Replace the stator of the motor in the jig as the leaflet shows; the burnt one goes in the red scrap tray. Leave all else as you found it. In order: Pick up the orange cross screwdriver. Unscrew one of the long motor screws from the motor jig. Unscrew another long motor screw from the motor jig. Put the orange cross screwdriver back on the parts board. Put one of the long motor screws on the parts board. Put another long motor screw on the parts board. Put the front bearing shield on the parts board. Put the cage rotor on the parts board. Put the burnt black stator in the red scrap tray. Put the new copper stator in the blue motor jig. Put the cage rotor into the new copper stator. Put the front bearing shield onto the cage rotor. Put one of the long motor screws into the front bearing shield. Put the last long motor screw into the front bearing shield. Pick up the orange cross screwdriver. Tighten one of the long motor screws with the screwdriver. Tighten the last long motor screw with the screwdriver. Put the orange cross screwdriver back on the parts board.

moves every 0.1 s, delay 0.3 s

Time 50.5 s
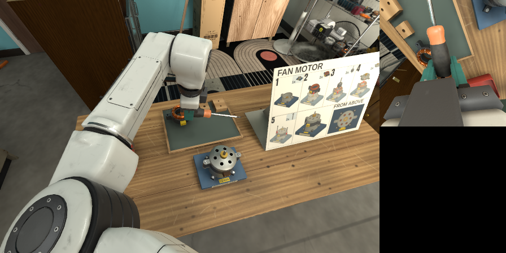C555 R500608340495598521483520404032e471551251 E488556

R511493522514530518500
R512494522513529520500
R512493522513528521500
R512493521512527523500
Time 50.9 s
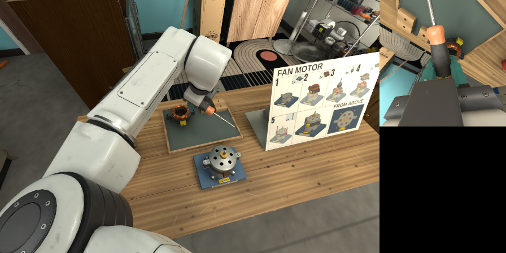C555 R504605349489589544437528428032e470548251 E488556

R512498516511524522500
R511510504509517518500
R510522492506511512500
R508527483503505506500
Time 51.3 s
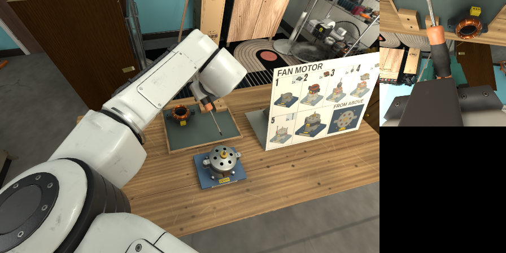C555 R509602358485575565408512464032e471544254 E488556

R506523479499501501500
R505512476494500499500
R505500475489500497500
R505491475485500497500
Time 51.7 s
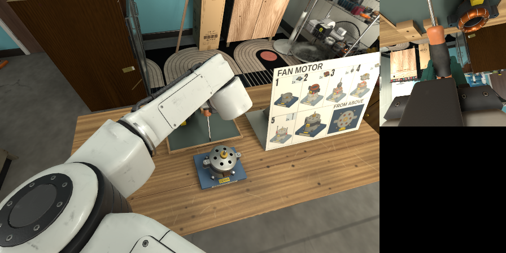C555 R513610356484567572403500478033e471549252 E488556

R506489475482499496500
R507488474480499495500e498484503
R505487475480500495500e499494500
R506489472478500495500e500500501
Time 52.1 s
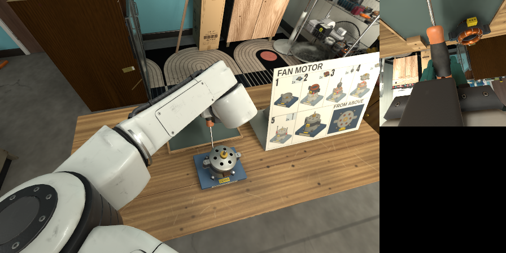C555 R515611345486578561402499478032e469542251 E488556

R507489472477500495500e501503503
R508492470478500495500
R508494469479500495500
R507496470479500495500
